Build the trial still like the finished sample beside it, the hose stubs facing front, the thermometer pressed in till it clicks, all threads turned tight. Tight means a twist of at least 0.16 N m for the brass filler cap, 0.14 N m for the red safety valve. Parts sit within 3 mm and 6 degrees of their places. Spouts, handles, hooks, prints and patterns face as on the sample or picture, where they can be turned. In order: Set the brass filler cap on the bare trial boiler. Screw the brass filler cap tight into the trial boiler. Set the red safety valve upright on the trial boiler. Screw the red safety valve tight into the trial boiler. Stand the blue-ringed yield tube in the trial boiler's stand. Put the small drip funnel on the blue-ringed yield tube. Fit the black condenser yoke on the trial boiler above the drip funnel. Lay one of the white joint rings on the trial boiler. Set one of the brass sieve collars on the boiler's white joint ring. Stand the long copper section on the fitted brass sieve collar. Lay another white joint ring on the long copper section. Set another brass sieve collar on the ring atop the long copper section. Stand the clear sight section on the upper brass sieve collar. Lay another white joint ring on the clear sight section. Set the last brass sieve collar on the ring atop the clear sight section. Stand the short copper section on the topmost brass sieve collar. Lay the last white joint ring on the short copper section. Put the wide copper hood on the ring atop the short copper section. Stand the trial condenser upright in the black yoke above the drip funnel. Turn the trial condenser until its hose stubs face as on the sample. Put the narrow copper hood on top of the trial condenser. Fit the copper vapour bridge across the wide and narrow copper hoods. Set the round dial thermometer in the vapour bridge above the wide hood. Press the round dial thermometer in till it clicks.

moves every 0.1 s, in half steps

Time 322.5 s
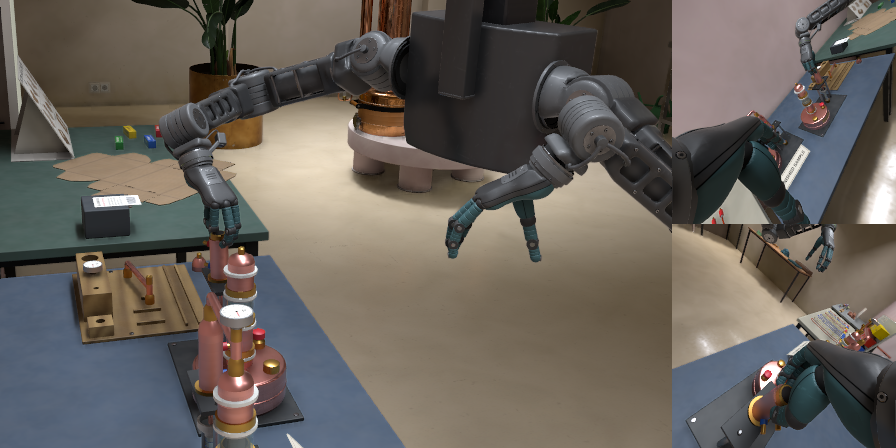C520 R451650629500600501564501423029t515523624i523565625m507568625r490540564e457602730 L563614538500600499599500484096t515512623i521394624m504394625r487393622e657615554

Rt501517496i499492498m499489497r500500497
Rt501518496r500500497
Ri499492498m499489496r500500497
Rt501519495r500500497
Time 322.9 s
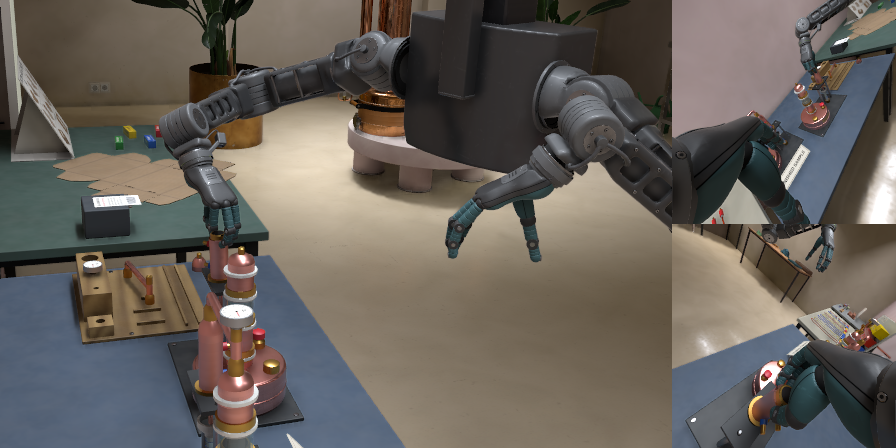C520 R451650629500600501564501423028t515523624i524564625m506567626r490540560e457602730 L563614538500600499599500484096t515512623i521394624m504394625r487393622e657615554

Rt501520495i499492498r500501497
Rm500489496
Rt501521495r500501498
Rt501522494r500501498
Ri499491497m500488495
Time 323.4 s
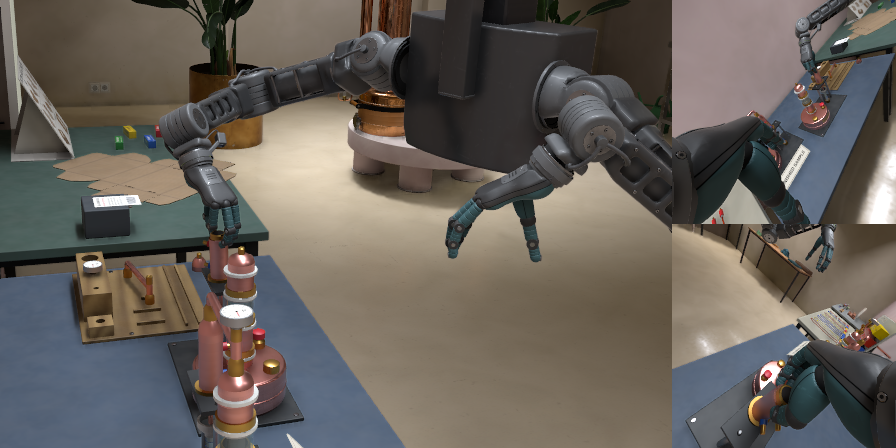C520 R451650629500600501564501423028t515523624i524564625m506567625r490542557e457602730 L563614538500600499599500484096t515512623i521394624m504394625r487393622e657615554

Rr500501499
Rt501523493i498491497
hold
Rt501524493i498491497m499487495
R500500500500508502500i499490497
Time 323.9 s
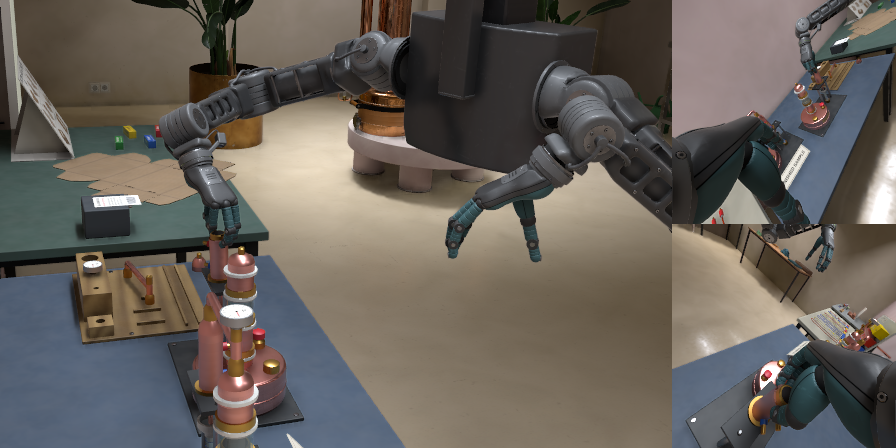C520 R451650629500600501564501423028t515523624i523564625m506567625r490543556e457602730 L563614538500600499599500484096t515512623i521394624m504394625r487393622e657615554

R500500498500518502500t502525493
R500500500500534500500m500486494
R500500500500550500500i498490497
R502500500502562500500
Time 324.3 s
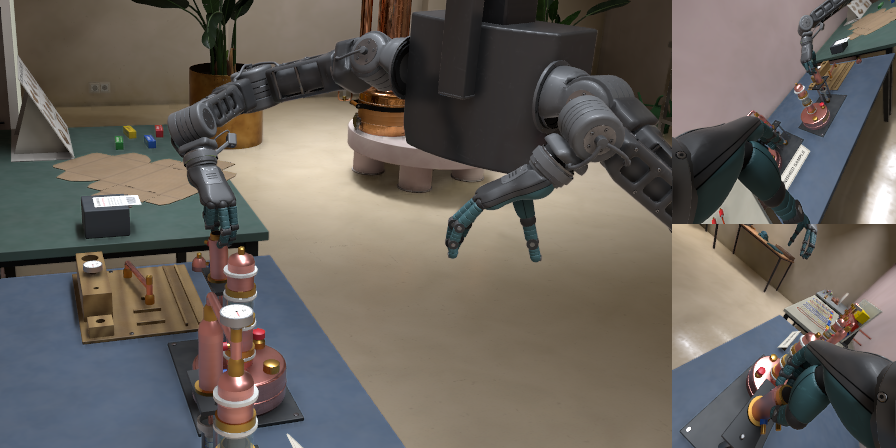C520 R451650628499600501545501411027t515523624i524564625m506567625r490543556e458598735 L563614538500600499599500484096t515512623i521394624m504394625r487393622e657615554

R502500500502566500500
R502500500500568500500
R502500500500568500500
R502500498500568500500
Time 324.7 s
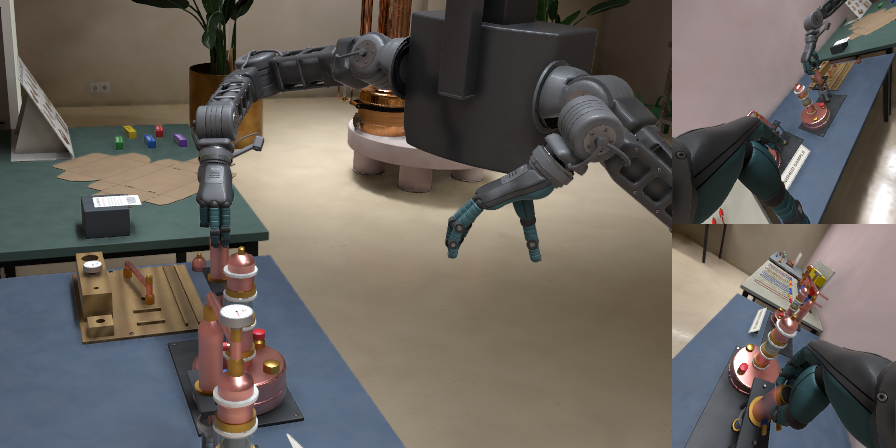C520 R451650628499600502499502400027t515523624i524564625m506567625r490543556e460592740 L563614538500600499599500484096t515512623i521394624m504394625r487393622e657615554

R500500498500568500500
R500500498500568500500
R500500498500568500500
R500500498502568500500
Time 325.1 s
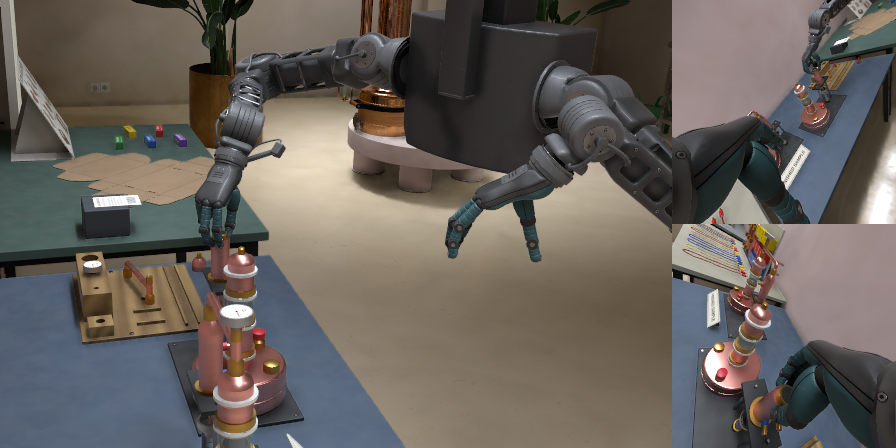C520 R451650628500600502453502412027t515523624i524564625m506567625r490543556e460595740 L563614538500600499599500484096t515512623i521394624m504394625r487393622e657615554

R498500498502568500500
R498500498502568500500e499558460
R498500498500566500500
R498500500502566500500
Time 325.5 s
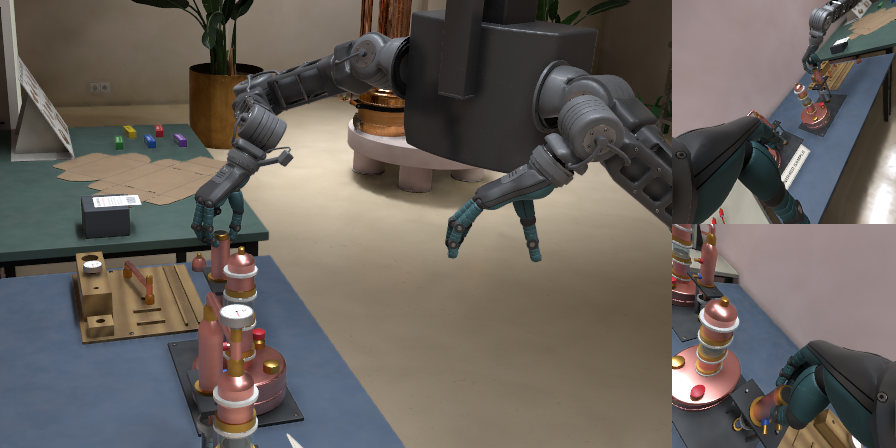C520 R451650628501600502418502443027t515523624i524564625m506567625r490543556e460606732 L563614538500600499599500484096t515512623i521394624m504394625r487393622e657615554

R498500500502568500500
R498498500502566502500
R498500500502564502500
R498500500502556500500
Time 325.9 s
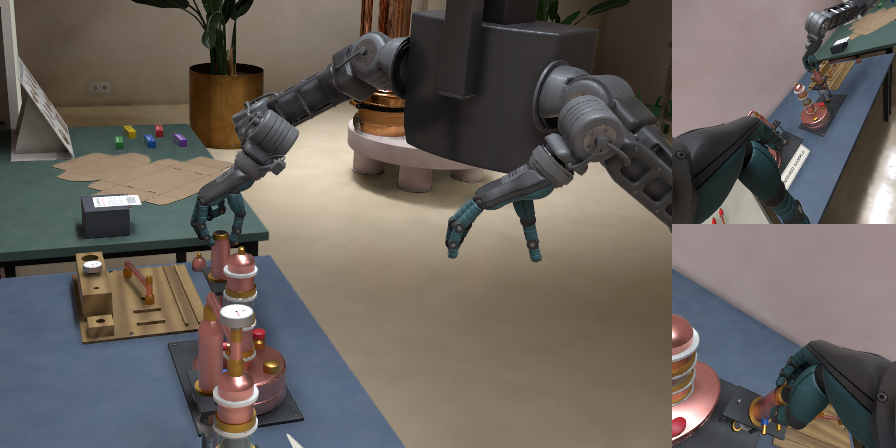C520 R450650628501600501401501486027t515523624i524564625m506567625r490543556e462619720 L563614538500600499599500484096t515512623i521394624m504394625r487393622e657615554

R498500500502542500500
R498498500502524500500
hold
hold
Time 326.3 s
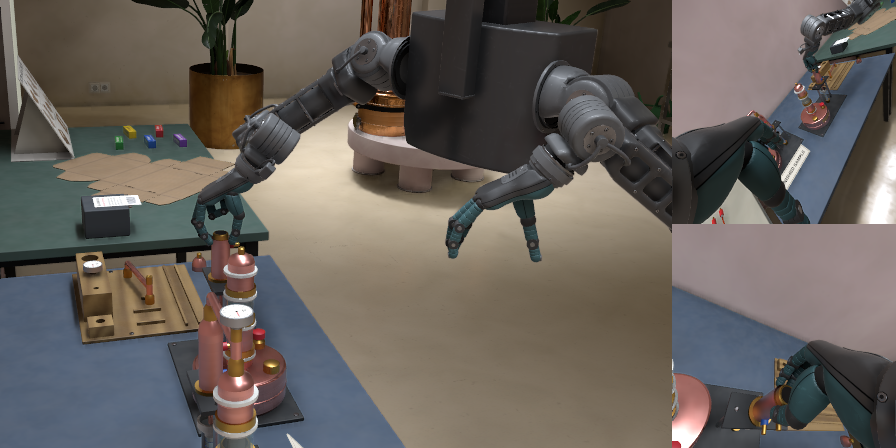C520 R450650628502600502400502507027t515523624i524564625m506567625r490543556e463623713 L563614538500600499599500484096t515512623i521394624m504394625r487393622e657615554

R500500500500500500500
hold
Rt501518495i499493498m500490496
Rt500505499i500498499m500497499
Rt500499500i500501500m500501500
Rt500497500i500504500m500503500
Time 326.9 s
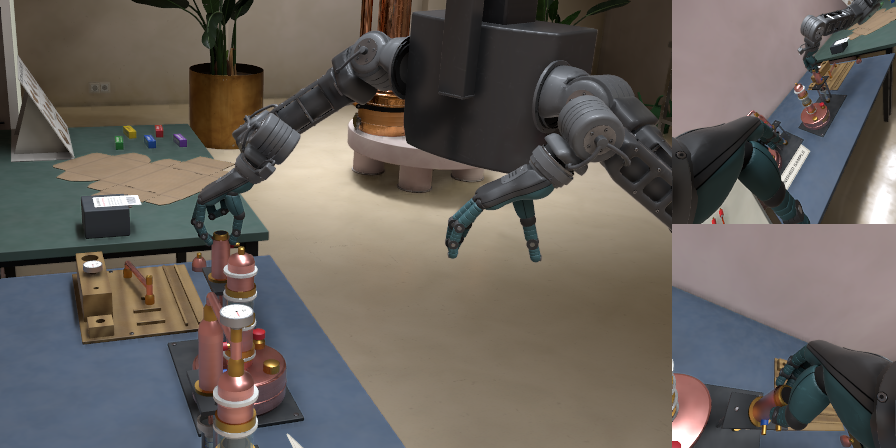C520 R450650628502600502400502507030t515521624i524564625m506568625r490543556e463623713 L563614538500600499599500484096t515512623i521394624m504394625r487393622e657615554

Rt500496500i500507500m500506500
Rt500487500i500517501m500516500r500498505
Rt500490500m500513500r500499505
Rt500495500m500507500r500499505
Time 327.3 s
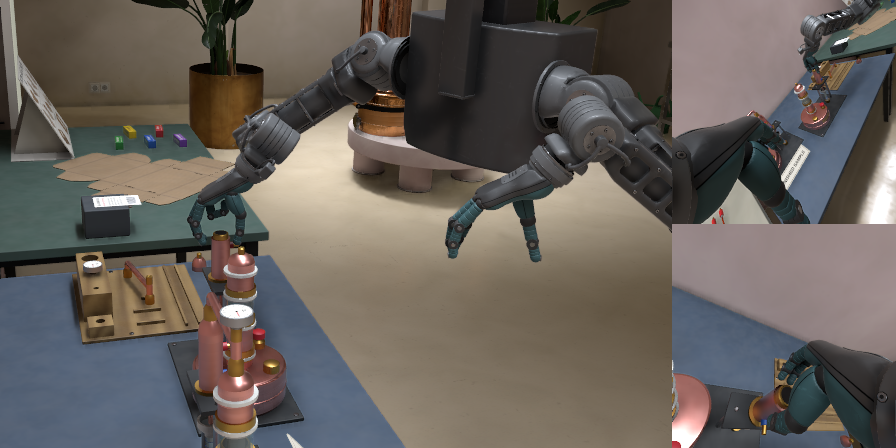C520 R450650628502600502400502507055t515511625i524580626m506582626r490541559e463623713 L563614538500600499599500484096t515512623i521394624m504394625r487393622e657615554

Rr500499506
hold
R500496500e494492500
R500486500e486482499
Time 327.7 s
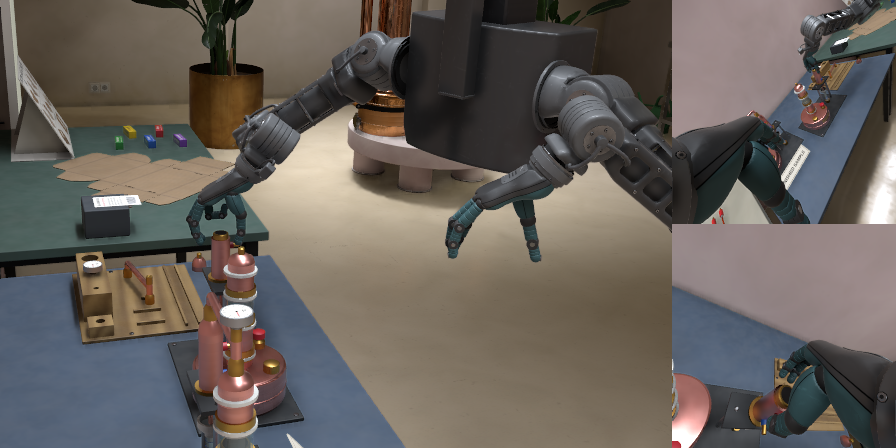C520 R450650628502600502400502507057t515511624i524582626m506582625r490540565e462623713 L563614538500600499599500484096t515512623i521394624m504394625r487393622e657615554

R498472500r500500501e474466499
R494458502500496500500e472460503
R490452504500492500500e476460507
R494468504e482466509
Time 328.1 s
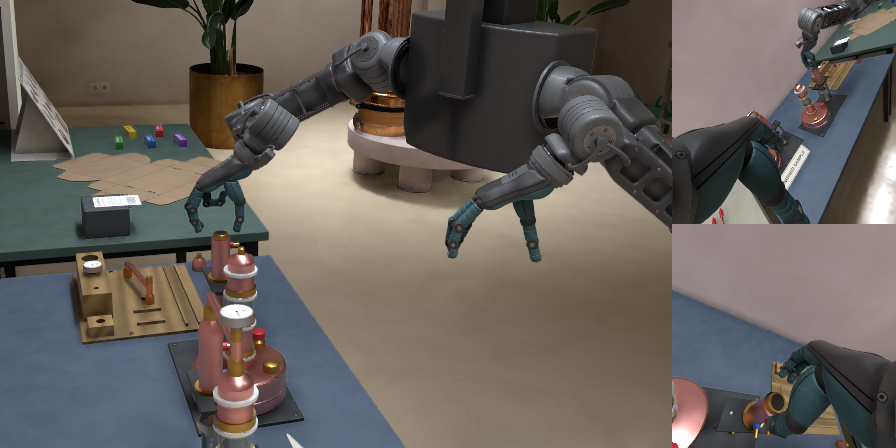C520 R449642628502600502400502504057t515511624i524582626m506582625r490540566e458615713 L563614538500600499599500484096t515512623i521394624m504394625r487393622e657615554

Re484470507
Rt500502500i500498500m500497500e484470507
R488498508500488500500t500505500
R471490521500474500500t500501500i500499500m500499500
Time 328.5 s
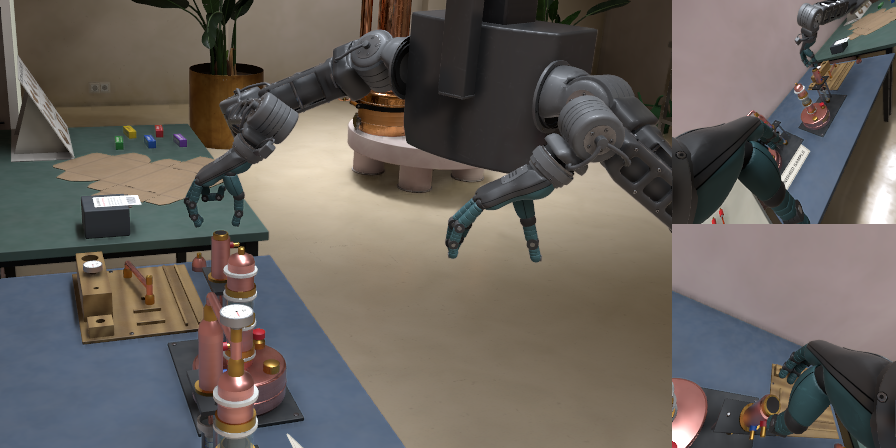C520 R448640629502600502400502500053t515513624i524581626m506580626r490540566e455609716 L563614537500600499599500484096t515512623i521394624m504394625r487393622e657615554

R461492533500464500500t501506499i499496499m500497499
R461498537498460500500t500501500i500498500m500499500
R465508539498460500500t500499500
R468514543498460500500t500498500i500501500
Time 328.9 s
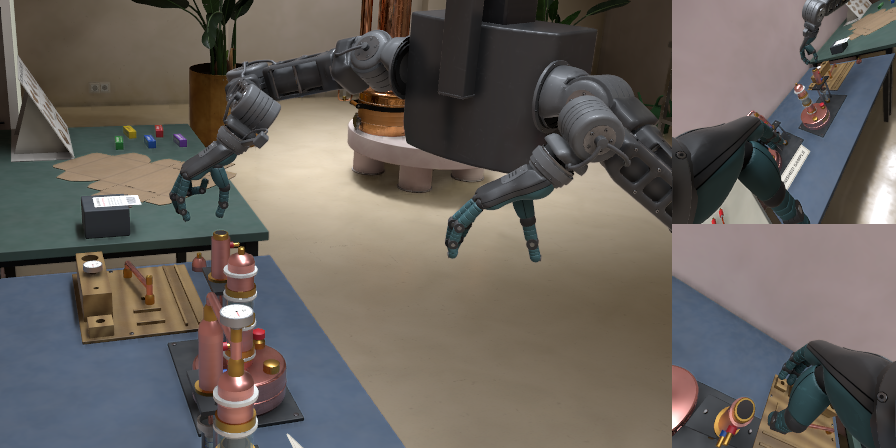C520 R441640636501600502403501474049t515515624i524579626m506579625r490540566e456596733 L563614538500600499599500484096t515512623i521394624m504394625r487393622e657615554

R470518545500460500500t500499500
R470520545500460500500
R472522545498462500500
R476526549498462500500
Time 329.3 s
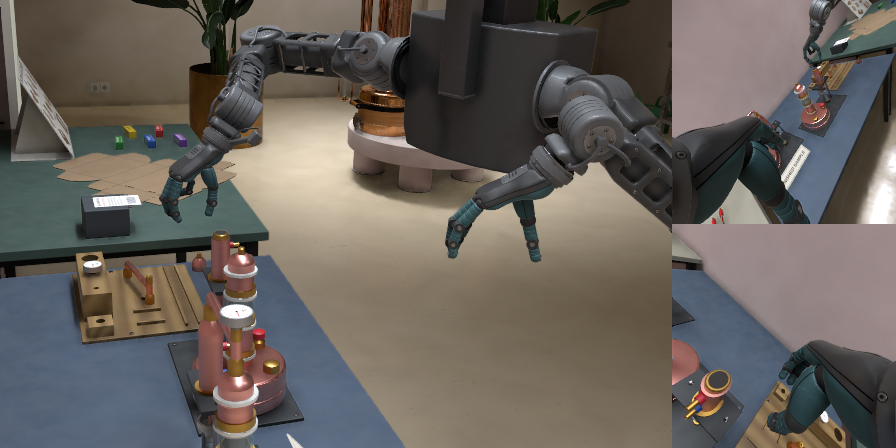C520 R434644645500600502415501448050t515514624i524579625m506579625r490540566e462577747 L563614538500600499599500484096t515512623i521394624m504394625r487393622e657615554

R478528551498460500500
R478528553498460498500
R480530555498460498500
R482532557498460500500e522450511
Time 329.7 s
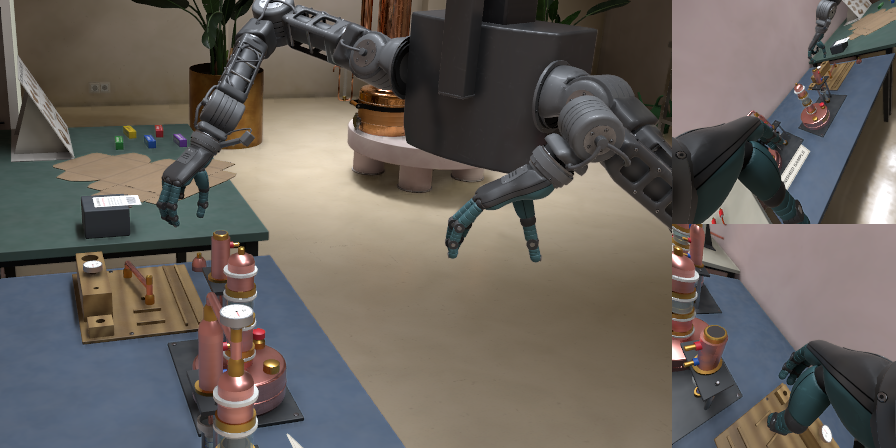C520 R430650656500600502433502426050t515514624i524579625m506579625r490540566e468561752 L563614538500600499599500484096t515512623i521394624m504394625r487393622e657615554

R486532555498462500500
R488530552498466500500
R490528548500468500500
R489524540500474500500
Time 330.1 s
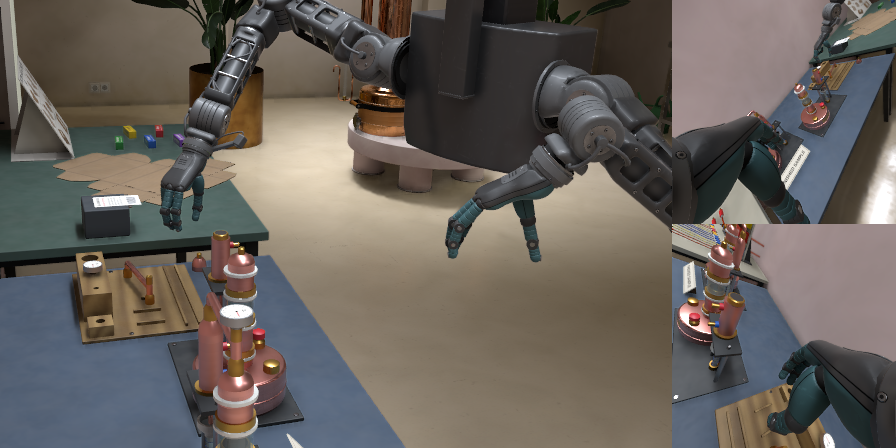C520 R427656667500600501453501411050t515514624i524579625m506579625r490540566e470552751 L563614538500600499599500484096t515512623i521394624m504394625r487393622e657615554

R489520534500478500500
R491520532500480500500
R493522536500476500500
R496528544500472500500
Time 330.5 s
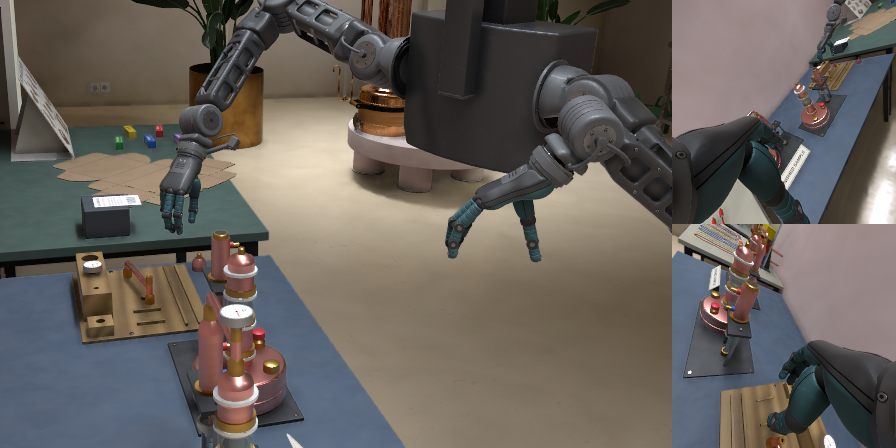C520 R425661675499600502467501405050t515514624i524579625m506579625r490540566e471555754 L563614538500600499599500484096t515512623i521394624m504394625r487393622e657615554

R494532552500466500500
R494536560500462500500
R492540566498460500500
R495542570498460500500
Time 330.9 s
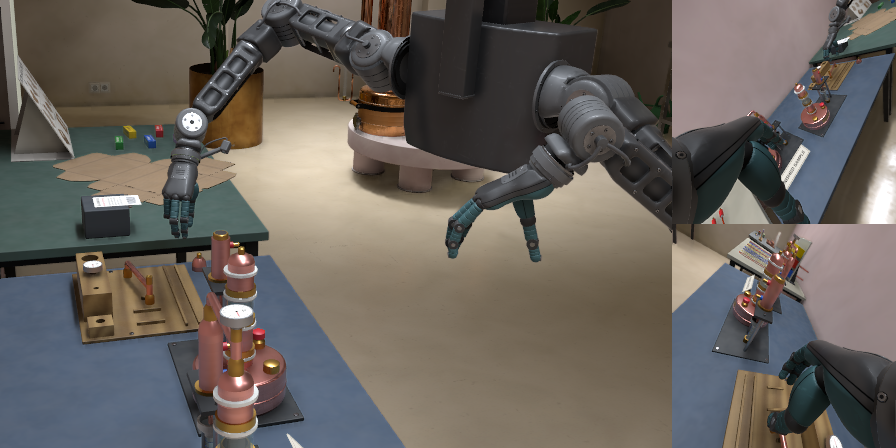C520 R424668687499600501492501400050t515514624i524579625m506579625r490540566e474563758 L563614538500600499599500484096t515512623i521394624m504394625r487393622e657615554

R495542572500460502500
R495542572500460502500
R495544574500460500500
R497544576500458500500
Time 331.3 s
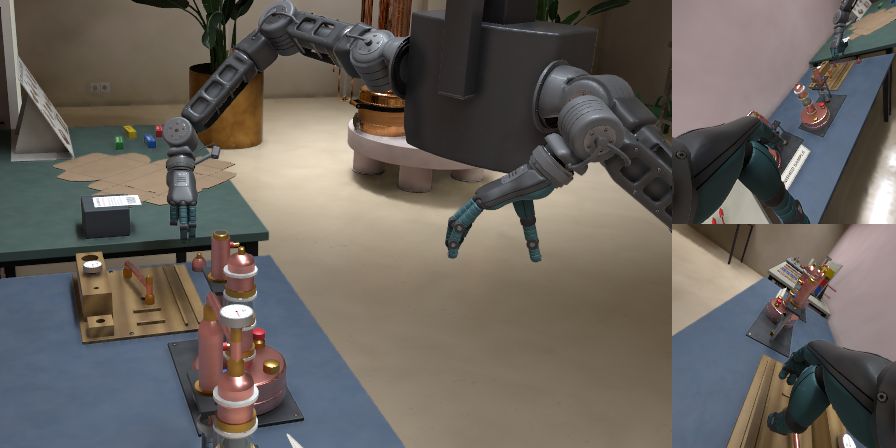C520 R423677702499600500520500402050t515514624i524579625m506579625r490540566e472569757 L563614538500600499599500484096t515512623i521394624m504394625r487393622e657615554

R499544578502458500500
R499546578502460500500
R499546576500460500500
R501546576500460500500
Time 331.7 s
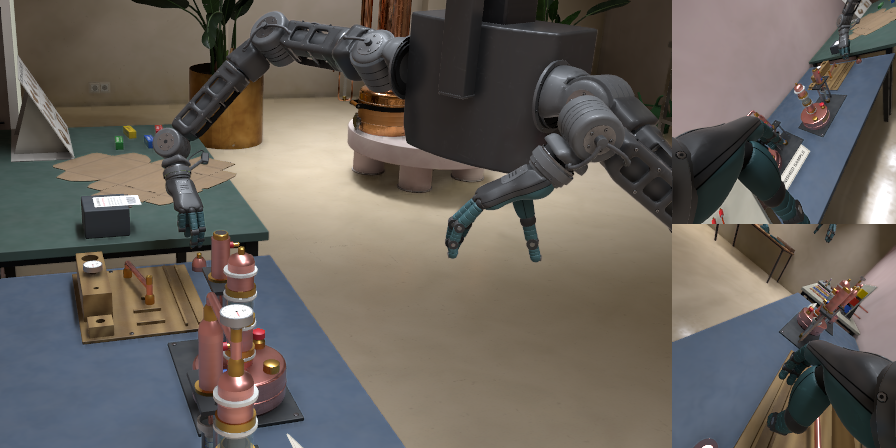C520 R423686718499600500547500412050t515514624i524579625m506579625r490540566e468575753 L563614538500600499599500484096t515512623i521394624m504394625r487393622e657615554

R503544576502460500500
R503544574502462500500
R502540568500464500500
R502532554500470500500
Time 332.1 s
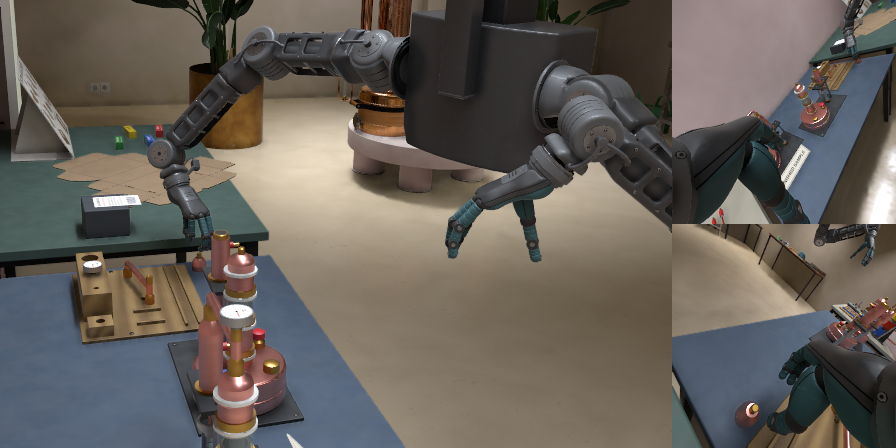C520 R423695733500600499569500428050t515514624i524579625m506579625r490540566e463583748 L563614538500600499599500484096t515512623i521394624m504394625r487393622e657615554

R501522538502480502500
R501512518502490502500
hold
R500500500
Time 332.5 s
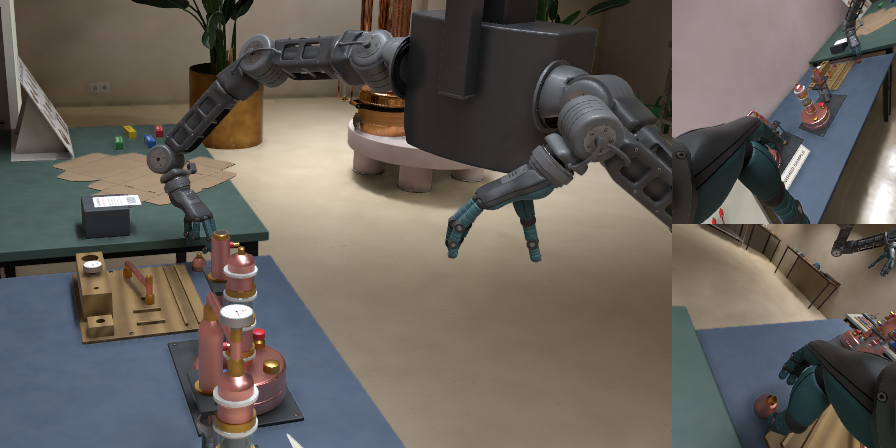C520 R424698738499600500576500435050t515514624i524579625m506579625r490540566e462586746 L563614538500600499599500484096t515512623i521394624m504394625r487393622e657615554

hold
R500502500
R500508500
R500518500
R500530500
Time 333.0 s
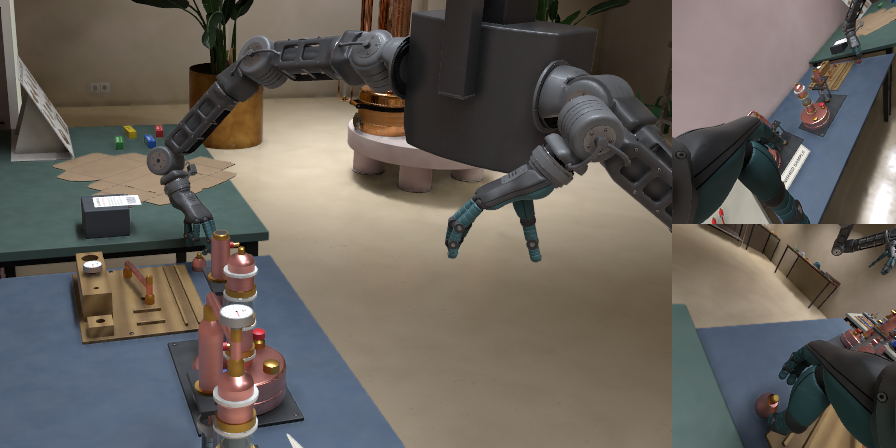C520 R424699738499600500576501435050t515514624i524579625m506579625r490540566e462587745 L563614538500600499599500484096t515512623i521394624m504394625r487393622e657615554

R500540500
R500544500
R500542500
R500534500t500506500i500498500m500497499r500500499e501538486
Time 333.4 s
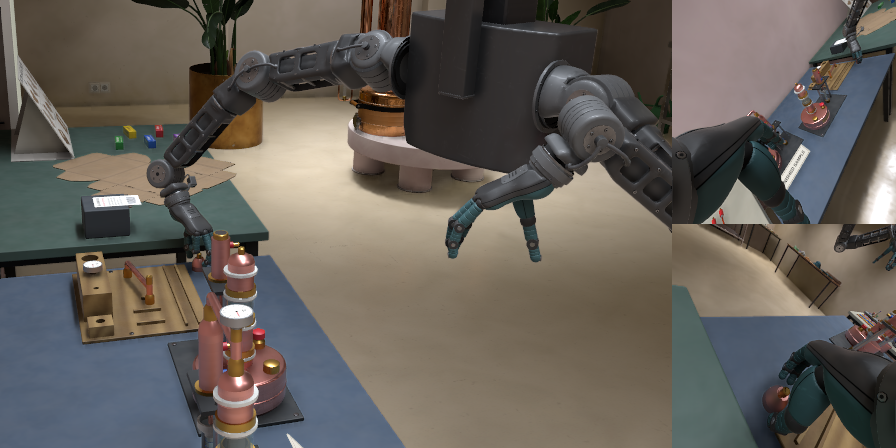C520 R424708738499600500576500435050t515514624i524579625m506579625r490540566e461595740 L563614538500600499599500484096t515512623i521394624m504394625r487393622e657615554

R500524500t500503500i500497500m500498500r499500500e506528494
Rt500506500i500497500m500497500r500500499
R500504500t500499500i500499500m500499500r500500501
hold
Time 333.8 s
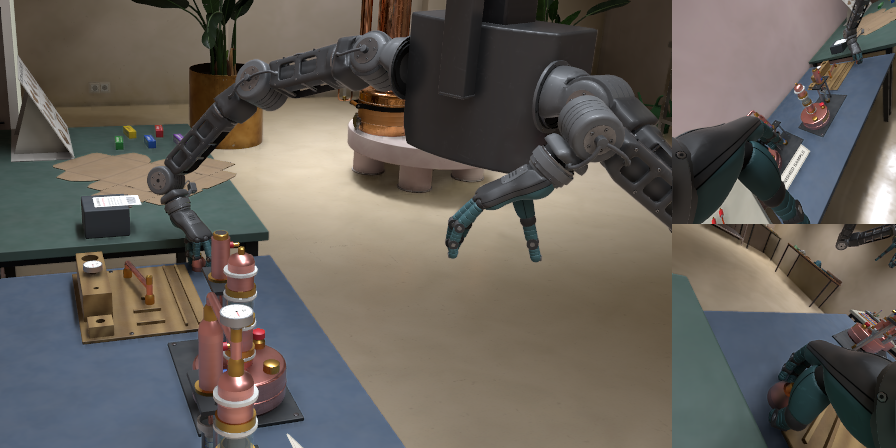C520 R424711738499600500576501435042t515519624i524577625m506576625r490540566e461599740 L563614538500600499599500484096t515512623i521394624m504394625r487393622e657615554

Rt500504500i500495500m500495500
Rt500504500
Rt500504500i500495500m500495500
Rt500504500i500495500m500495500
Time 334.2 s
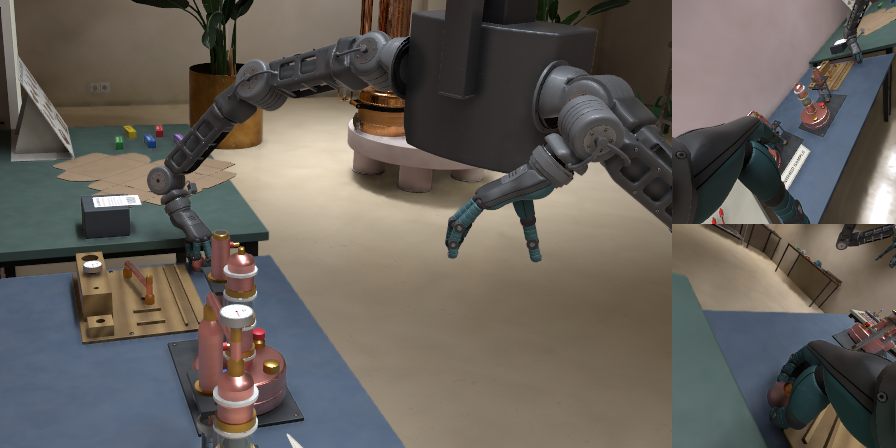C520 R424711738499600500576501435035t515522624i524572625m506571625r490540566e461599740 L563614538500600499599500484096t515512623i521394624m504394625r487393622e657615554

Rt500504500i500495500m500495500
Rt500499500i500498500m500495500
Rt500506499i500498499m500498499r500500499
Rt501513497i499495499m500496498r500500497
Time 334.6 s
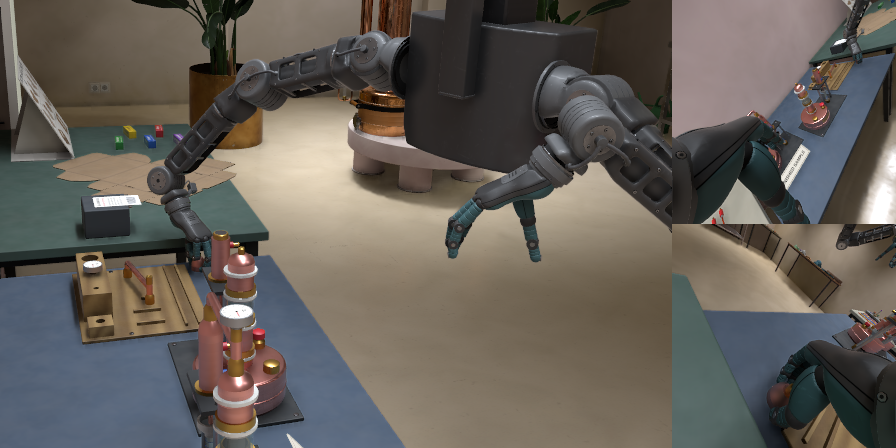C520 R424711738499600500576501435032t515522625i524569625m506568625r490540566e461599740 L563614538500600499599500484096t515512623i521394624m504394625r487393622e657615554

Rt501520495i499493498m500494497
Rt501517495r500500497
Rt501517496i499491498m500492497r500500497
Rm500491497r500500497
